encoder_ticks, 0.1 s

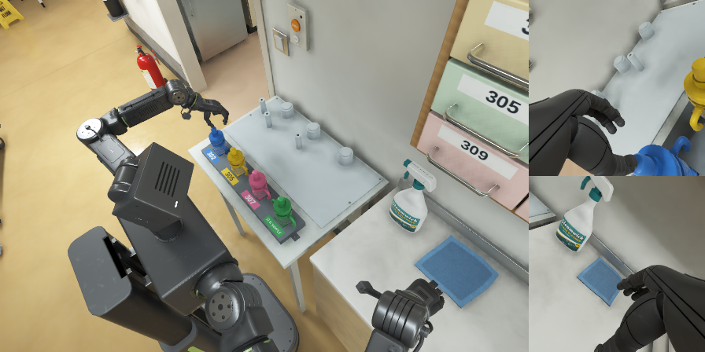R joints -66 76 93 125 87 -81 21, 376 -425 241, 0 0 -100, 100 0 0, 81, tips 13 -10 103, 18 89 104, 3 90 105, -11 90 102, -24 88 86. L joints 88 106 -82 119 98 -58 -8, 389 430 161, 0 0 -100, -94 35 0, 35, tips 12 -15 104, 20 -63 105, 5 -63 105, -8 -34 53, -18 -33 49. Torso joints 693. Base. Camera 101 -452 1009, 26 54 -80, 79 -60 -15
1296,2912,3112,3470,3041,1130,2290,81,13,-10,103,18,89,104,3,90,105,-11,90,102,-24,88,86,3045,3257,1114,3403,3168,1387,1952,35,12,-15,104,20,-63,105,5,-63,105,-8,-34,53,-18,-33,49,693,0,0,2048

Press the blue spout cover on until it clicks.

1295,2914,3111,3470,3041,1130,2291,81,13,-10,103,18,89,104,3,90,105,-11,90,102,-24,88,86,3032,3254,1093,3403,3156,1420,1949,35,12,-15,104,20,-62,105,5,-63,105,-8,-35,54,-18,-33,50,693,0,0,2048
